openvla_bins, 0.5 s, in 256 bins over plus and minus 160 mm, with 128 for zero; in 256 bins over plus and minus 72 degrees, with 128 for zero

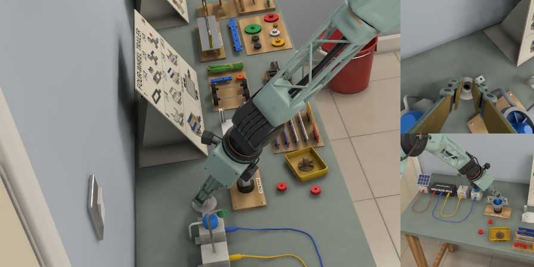R 11 152 1667, -33 51 79, 55 -58 60, 25. Camera 1196, -14 -77 -62

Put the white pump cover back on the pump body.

128 98 107 128 128 128 0
